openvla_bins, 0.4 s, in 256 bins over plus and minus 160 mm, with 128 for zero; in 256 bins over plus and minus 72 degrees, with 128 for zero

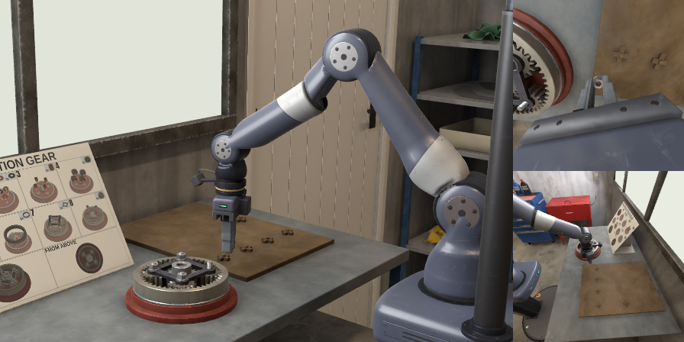R -62 164 1789, -3 97 25, 22 -24 95, 17. Base. Camera 673, 2 -97 -25

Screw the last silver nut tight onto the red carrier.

122 124 103 130 71 113 0 128 128 128
